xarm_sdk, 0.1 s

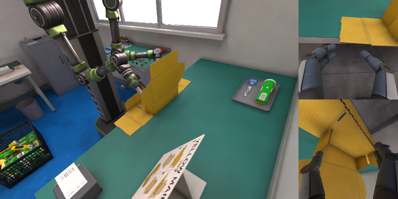R 565 -61 94, 27 36 -89, -80 60 0, 126, tips 0 -74 146, 12 72 146, -12 73 147. L 488 296 3, 86 -9 -50, -9 -100 1, 60, tips 0 39 145, 12 -38 147, -12 -37 146. Base. Camera 1082 -510 602, -57 53 -63, 74 66 -12
right.set_servo_cartesian([564.9, -61.3, 94.1, -179.9, 26.6, -127.0])
right.set_gripper_position(850)
right.move_thumb(0.0, -73.6, 145.6)
right.move_index(11.5, 72.3, 146.4)
right.move_middle(-11.5, 72.5, 146.7)
left.set_servo_cartesian([488.5, 296.3, 3.2, 179.3, -59.8, -4.8])
left.set_gripper_position(404)
left.move_thumb(0.0, 39.4, 145.2)
left.move_index(11.5, -38.0, 146.7)
left.move_middle(-11.5, -37.4, 146.3)
base.move(0.0, 0.0, 0.0)

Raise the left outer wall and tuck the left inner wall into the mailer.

right.set_servo_cartesian([564.5, -60.9, 83.4, -181.5, 25.8, -127.4])
right.set_gripper_position(770)
right.move_thumb(0.0, -70.9, 146.5)
right.move_index(11.5, 72.3, 146.8)
right.move_middle(-11.5, 66.9, 148.7)
left.set_servo_cartesian([514.2, 296.4, -12.0, 179.7, -60.5, -5.7])
left.set_gripper_position(408)
left.move_thumb(0.0, 40.2, 145.9)
left.move_index(11.5, -38.1, 146.6)
left.move_middle(-11.5, -37.8, 146.0)
base.move(0.0, -0.2, 0.0)
